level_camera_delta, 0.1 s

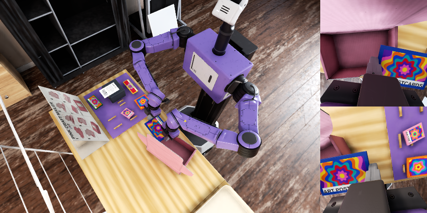R -41 1069 530, -17 98 -11, -61 -2 80, 0. L 57 1068 401, -16 98 -14, -61 1 79, 0. Base. Camera 2000, 2 87 50, 100 -2 0

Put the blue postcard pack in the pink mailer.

R503499498499499499500 L498499504501500501500 B500500513
